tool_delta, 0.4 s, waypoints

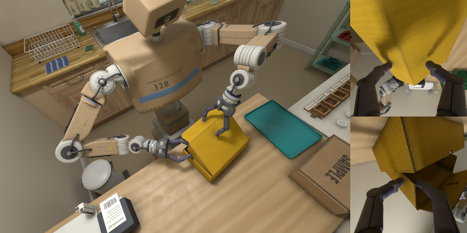R -13 652 289, 98 12 -14, 18 -30 94, 19, tips 0 -18 147, 0 17 147. L 89 580 371, -43 88 -20, 53 6 -85, 70, tips 0 44 146, 0 -43 147. Base. Camera 1609, -9 80 60, 99 12 0

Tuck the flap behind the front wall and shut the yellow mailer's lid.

R501502500500500495519t500489499i500509499 L500499500t500501500i500499500 B500500500
